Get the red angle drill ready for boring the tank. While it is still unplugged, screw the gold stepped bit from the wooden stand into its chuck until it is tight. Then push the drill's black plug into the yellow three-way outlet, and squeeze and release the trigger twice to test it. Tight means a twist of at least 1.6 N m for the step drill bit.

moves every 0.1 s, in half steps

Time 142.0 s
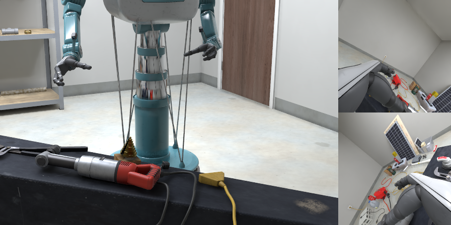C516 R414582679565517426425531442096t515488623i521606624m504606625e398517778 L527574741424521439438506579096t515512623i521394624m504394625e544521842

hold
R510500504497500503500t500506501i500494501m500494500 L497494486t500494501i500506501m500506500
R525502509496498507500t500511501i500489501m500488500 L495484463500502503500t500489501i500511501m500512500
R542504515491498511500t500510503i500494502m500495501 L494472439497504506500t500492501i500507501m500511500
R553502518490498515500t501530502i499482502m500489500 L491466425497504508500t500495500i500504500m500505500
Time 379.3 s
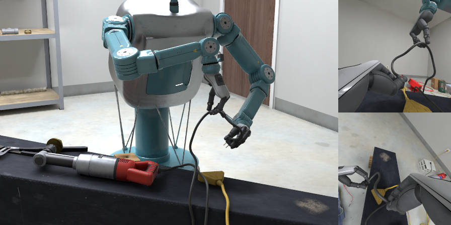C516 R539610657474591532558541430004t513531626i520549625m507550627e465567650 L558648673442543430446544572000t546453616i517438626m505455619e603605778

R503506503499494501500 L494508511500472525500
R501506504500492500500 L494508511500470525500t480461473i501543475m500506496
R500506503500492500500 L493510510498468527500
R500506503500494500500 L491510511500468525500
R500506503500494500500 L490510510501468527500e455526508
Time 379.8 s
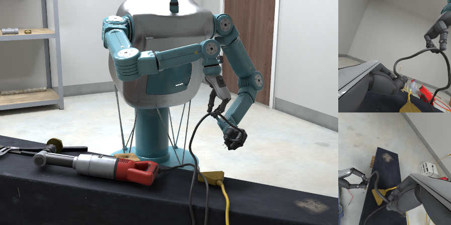C516 R539612657472591530562541433003t513531626i520549625m508550626e465568651 L556650675455531416421530554000t547454617i518438626m504457618e592612782

R499506501500492500500 L490510510502468525500t480459472i501544474m501506497
R499506501500492500500 L490512510502468525500
R497506503500492500500 L490512510504466524500
R494508503500494500500 L489512511504466524500
R493508501500494500500 L487512510505466523500i500545474m501507496
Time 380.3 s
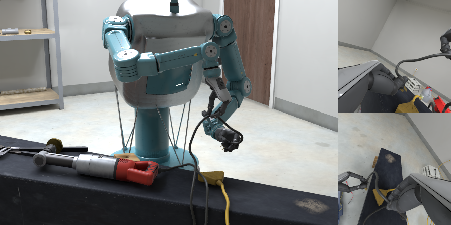C516 R539614658471591528567541437004t513531626i520550625m508550626e465569651 L554652677474526407405511530000t547454617i518439626m505457619e578618784

R493508501500492500500 L487514510507466521500
R493506501500492500500 L489514508507466521500
R492508500500494500500 L487514510508466520500t480457470i500545473
R490508501500494503500e492496497 L487516510510466519500
R490508501500494503500 L487516510510468516500
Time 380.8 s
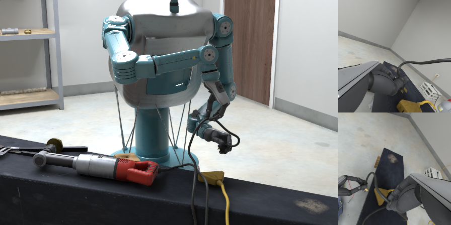C516 R538617659469591526570541442004t513531626i520550626m508550626e463570651 L550656679497530405400495502000t547456618i519440627m505458618e561622783

R493502498 L494510506505478511500
R494498497500498500500 L501506504
L506504503
L506504503500498503500
hold
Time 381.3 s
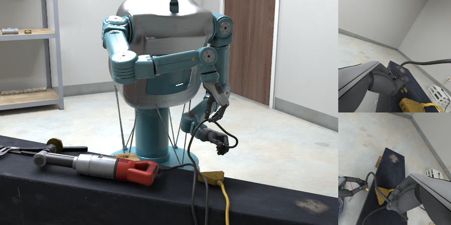C516 R537618660468591526571541443004t513532626i520551626m508550626e462571651 L549657680504533406401492493000t547456618i519440626m505458618e556622782

hold
R510514507499502501500 L513496499493510498500e534498503
R522528517499506501500 L520490495489524494500
R521524519500508500500 L524488493487530490500
R508510509500508500500 L520484492489532486500
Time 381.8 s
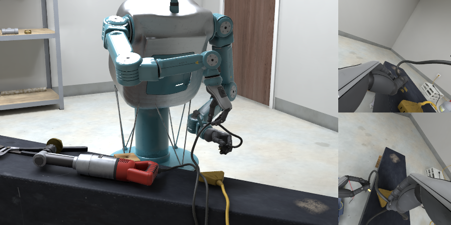C516 R540622662469591526569541441003t513532626i520550625m508550626e466573652 L552656679493529405400497506000t548454617i518439627m505458618e565622784

R499496501500506500500 L517482492490532484500
R492490497500506500500 L516482490490534484500
R487486496500508500500 L516482490492534483500
R486486497500508500500 L514482492495534480500
R486484497500506500500 L514482492496532479500
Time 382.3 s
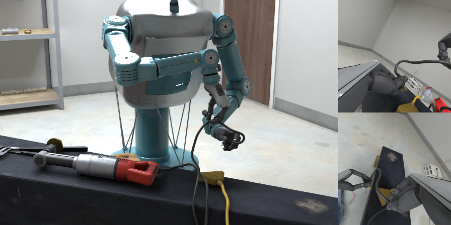C516 R539620662471591528566541437003t513531626i520549625m508550626e464572652 L555652677472526408406512532000t548452617i518439627m505462616e581617785

R486484497500506500500 L511482492496532479500
R487486498501506501500 L511482492498532477500
R487486498501508501500 L511482492498532477500e557470487
R486488497500508500500 L511484492499530476500e554468484
R484488498500506500500 L510484490499530476500
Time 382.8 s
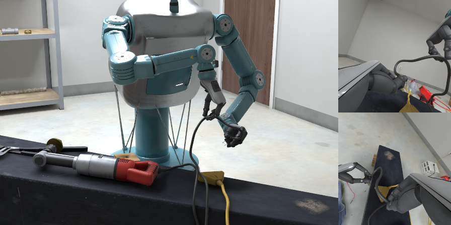C516 R535616661473591530561541432003t513531626i520549625m508550627e461571651 L557648675452533419426533558000t548452616i517439627m505462616e596610782

R486488500500506500500 L509482492500530475500
R486488500499506501500 L506482492502528476500
R483488500499508501500 L504484493502528476500
R483488500500508500500 L506484492500528475500
R484488498500506500500 L506484492502528473500
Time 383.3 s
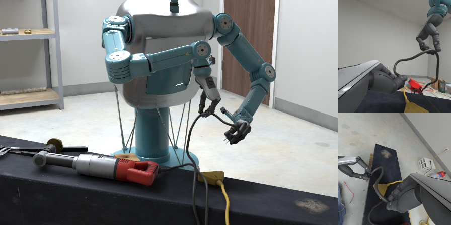C516 R531613661475591532557540428003t513531626i520548625m508550627e458570650 L558644674442547434453547575000t548451616i517439627m505463616e606602779

R484488498501506501500 L502484493503524475500
R490492501 L501490496502514484500
R496496501500502500500 L501496499501506496500
hold
R500500500
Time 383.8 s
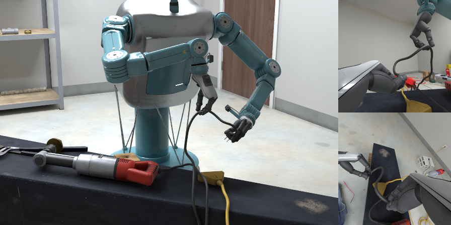C516 R529611661476591533555541427003t513531626i520548625m508551627e456570649 L559642673440555442468550580000t548450615i517438627m506464615e610598777

hold
R499498501 L500496497500504494500
R492492500500504500500 L500492494502514484500
R486488500500508500500 L502486493503520477500
R483486500500508500500 L499486493505522473500t478463474i501547473m500500501
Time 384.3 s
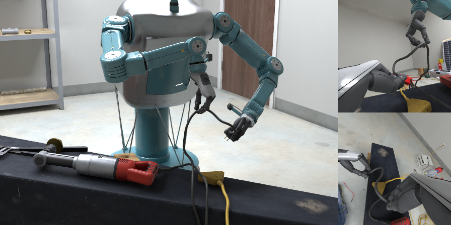C516 R527610661477591533552541425003t513531626i520548625m508551627e455569649 L559641672442563449483552584000t548448614i517438627m506464615e612596775

R482488501500506500500 L499486493503522472500
R484488501500506500500 L497488491505522473500
R484488501501508501500 L494488491505522473500t478466476i501550472m500501500e483522505
R487490501501508501500 L494488491505520473500e472536511
R490492501500506500500 L496490496505518473500
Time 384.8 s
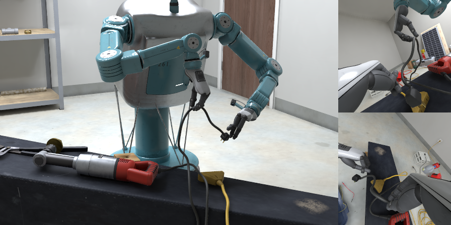C516 R523607661479591535547541422003t513532626i520548625m508551627e451569648 L558639671451579462513550586000t536425603i520468615m506464616e611597775

R490490501500506500500 L496494493505516470500t487491495i498517487m500501499
R490490501500508500500e492486497 L493496493505516470500t487493497i498512490m500501499
R493492501e493484496 L494496494505514476500i498513490
L497496497t487490493
hold
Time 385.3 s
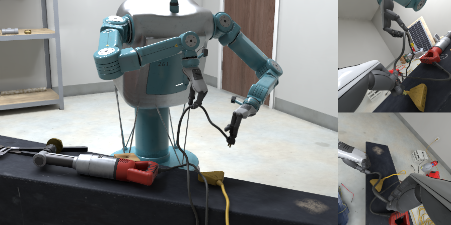C516 R521606661480591536545541420003t513531626i520548625m508551627e450567648 L558638670463588469530543585000t536427605i519468616m506465615e610598770

hold
L500500500500500500500t487494497i498512492m500499502
Lt486499501i498508496m500497503
Lt485504503i498505498m499496503
Lt484508505i498503499m499495503
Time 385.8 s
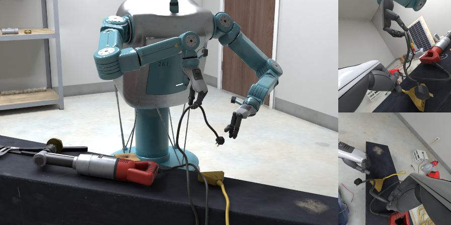C516 R522606661480591536545541420003t513532626i520548625m509551627e450567648 L558638670463588469531543585000t536429606i520464619m505463618e610598770

Lt484512508i499499501m499494504
Lt483516510i499494503m500494504
Lt483521511i499489505m500494504
Lt483526512i500487505m500494503
Lt484525511
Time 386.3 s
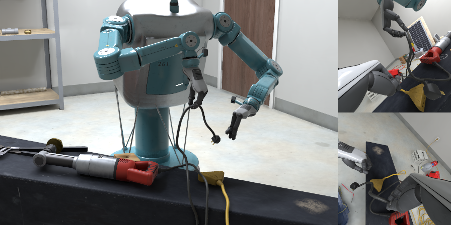C516 R522606661480591536545541420003t513532626i520548625m509551627e450567648 L558638670463588469531543585000t532441611i519457623m505452624e610598770

hold
Li499490503
Lt488518509
Lt488518510i498488504
Lt489516509i497489504
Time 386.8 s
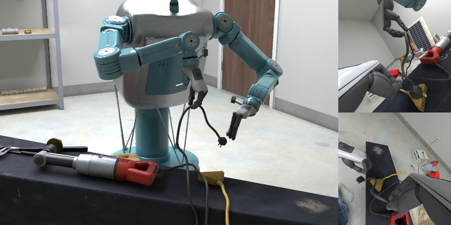C516 R522606661480591536545541420003t513532626i520548625m509551627e450567648 L558638670463588469530543585000t528451617i518454624m505451625e610598770

Li498493502
Lt492517505i499491503m500499501
hold
Lt497508501
Lt498504501
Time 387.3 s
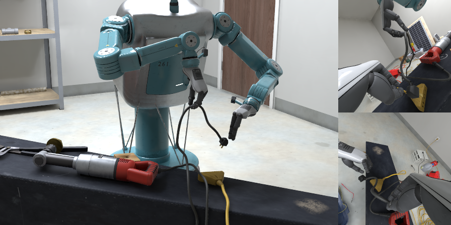C516 R522606661480591536545541420003t513531626i520548625m508551627e450567648 L558638670463588469530543585006t520468622i517444627m504450626e610598770

Lt498501501
Lt498504501i500500499
Lt500480493i499515494m500508496
Lt504460479i496528484m501515491
Lt507454468i496532477m502517488
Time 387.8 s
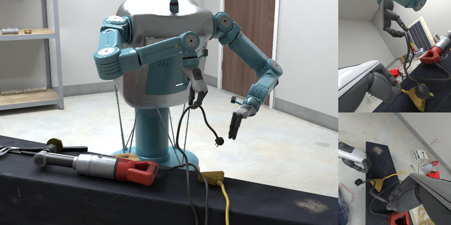C516 R522606661480591536545541420003t513532626i520548625m509551627e450567648 L558638670463588469530543585000t519456619i521450625m505461619e610598770

Lt505465475i495528480m501510493
Lt503474483i490523486m500501500
Lt503481488i490517490m499495503
Lt503493495i494510495m499495503
Lt501500498i493501500m500493504
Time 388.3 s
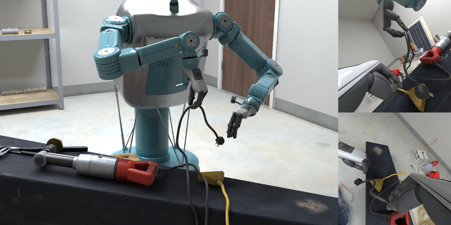C516 R522606661480591536545541420003t513532626i520548625m509551627e450567648 L558638670463588469530543585000t516448615i524456622m505463617e610598770

Lt500506502i493498502m499491506
Lt499513504i494495502m498488507
Lt500519506i499492502m498483510
Lt500518506i501493502m497483511
Lt500519506m496483511
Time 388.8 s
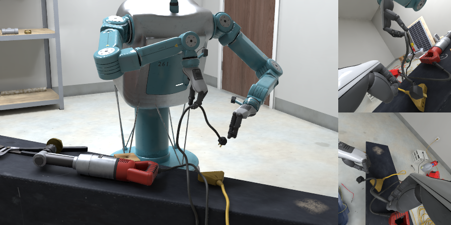C516 R522606661480591536545541420003t513532626i520548625m509551627e450567648 L558638670463588469530543585000t517455617i520444627m505461618e610598770

Lt498518505
Lt497511502i501500500
Li500502500m500499501
Lt501499500i500508498m501502499
Lt504476491i498523490m502510495
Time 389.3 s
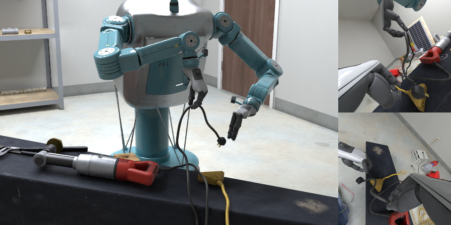C516 R522606661480591536545541420003t513532626i520548625m509551627e450567648 L558638670463588469530543585003t514468620i521450626m503450625e610598770

Lt507458478i497533480m502516490
Lt507459473i496529478m502516490
Lt507468479i496523483m501511493
Lt505474484i497518488m499509495
Lt504480488i498514492m500507496
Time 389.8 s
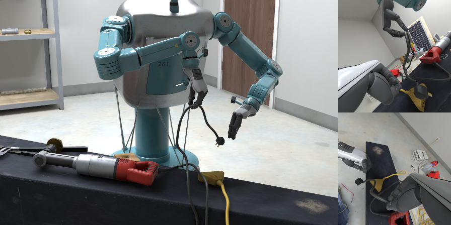C516 R522606661480591536545541420003t513532626i520548625m509551627e450567648 L558638670463588469530543585000t514458618i521456623m506455623e610598770

Lt502487492i499510495m498504498
Lt501493495i500506498m497501499
Lt500501498i501501500m498498501
Lt500508502i502496502m500495503
Lt499513503i501492502m500494503
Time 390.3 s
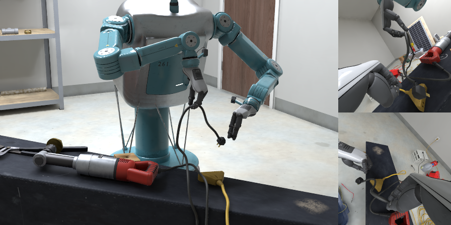C516 R522606661480591536545541420003t513532626i520548625m509551627e450567648 L558638670463588469530543585000t513463618i522452625m503451624e610598770

Lt500506502i500496501m500498501
Lt503480492i498515493m501508496
Lt507460478i496529482m502516491
Lt508460473i499530478m502516489
Lt507468479i501525483m501511492
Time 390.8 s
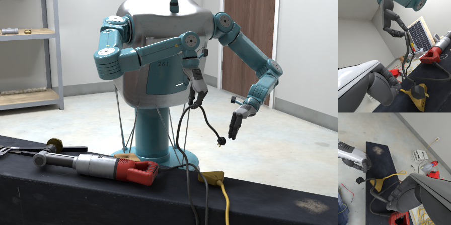C516 R522606661480591536545541420003t513532626i520548625m509551627e450567648 L558638670463588469530543585000t513457617i520457622m505454623e610598770

Lt505475484i500519488m500510494
Lt504481488i500513493m500508495
Lt503488492i501509496m498506497
Lt502494496i502505499m498503499
Lt501500498i505502500m500501500
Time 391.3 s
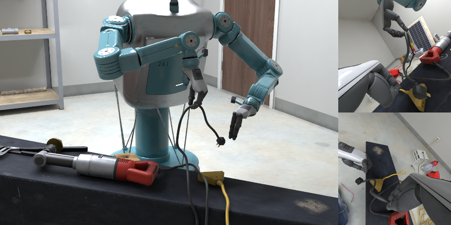C516 R522606661480591536545541420003t513532626i520548625m509551627e450567648 L558638670463588469530543585000t513459616i521454624m503454623e610598770

R500500497500496500500 L503496506499504499500t501504500i505498501m501496501
R502500493500490500500 L508492511499510499500t500514502i502480504m499484503
R503498489500484500500 L517488517497516497500t499526504i502464506m499471503
R504498487500480500500 L521486522497520497500t500525504i502467504m500477501
R504496487500478500500 L521484524497522497500t501516503i500476501m501483500
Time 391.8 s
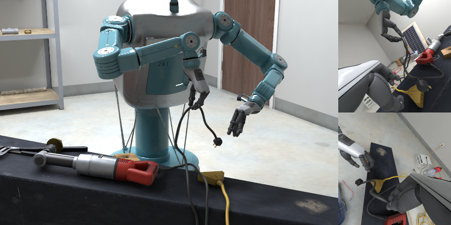C516 R522606658476591533554541427003t513532626i520548625m508551627e449566648 L561636674462588472541543580045t512485620i524424630m503427626e615592771

R506498486500476500500 L521482524496522499500t501505502i498489499m501492499
R509498486500472500500 L518482524496522499500t501500502i498494499
R512498486500470500500 L511486523496524499500i499498498
R514498486500468500500 L498490521497524497500t501499501i499497498
R516500488500466500500 L486494517497524497500t501499501i500498498
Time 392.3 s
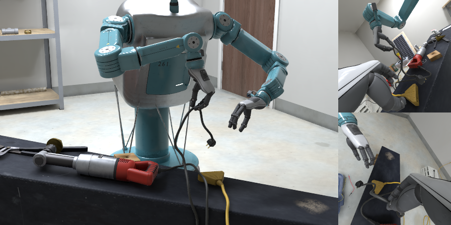C516 R525606654468591525572541444003t513531626i520548625m508550626e450565647 L563632680458588477558545568053t514487623i522418628m504421625e617589773

R517500489500464500500 L474498514497524497500t501499501i499502498m500501500
R519500490500464500500 L469502514494524497500t501499501i500504498
R520498495500464500500 L466502514494524497500
R520498497500464500500 L466502514497524497500
R521498499501464499500 L464500512497524497500t500499501i499501500
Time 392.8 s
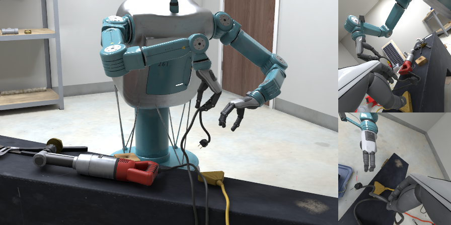C516 R529606652462591515585541467003t513531626i520548625m508550626e455564648 L556632683456588483571546554049t515486624i522421626m504422625e615592770

R523500500500466500500 L464500512497524497500
R521498502500466500500 L466502514497524497500e496502479
R521498505500468500500 L466502514496524496500
R520498506500470500500 L466500514494524497500
R518500510500472500500e520492503 L464500512496524499500
